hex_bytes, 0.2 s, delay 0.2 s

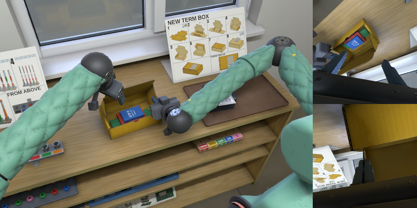R 1 795 804, -41 34 85, -90 1 -43, 2. L -157 655 679, 0 90 43, -90 -19 40, 90. Base. Camera 901, 1 72 70, 100 -1 0

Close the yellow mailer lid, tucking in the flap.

8027FA806800800800FFF601927888956967ABD2F87FF800803
